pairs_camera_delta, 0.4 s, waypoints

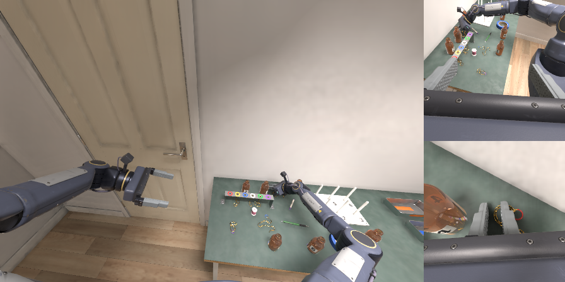R 400 311 966, -37 21 90, 86 -29 42, 18. L -155 168 494, 91 29 28, 10 51 -85, 110. Base. Camera 1608, 0 -82 -57

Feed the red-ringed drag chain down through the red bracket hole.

R: position x=+1 y=+3 z=+1 rotation rx=+0.0 ry=+0.1 rz=+0.0 grip=-18 | L: rotation rx=+0.0 ry=+0.0 rz=-0.1 | base forward=+0 left=+0 turn_left=+0.0
